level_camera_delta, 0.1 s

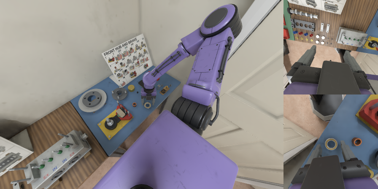R 44 601 329, 0 98 -21, -100 0 -1, 64. L -565 279 -121, 0 100 0, 70 0 72, 94. Base. Head -46 56. Camera 658, 0 83 56, 100 0 0

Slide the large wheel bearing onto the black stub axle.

R500528500 L500500500 B500500500 E501500
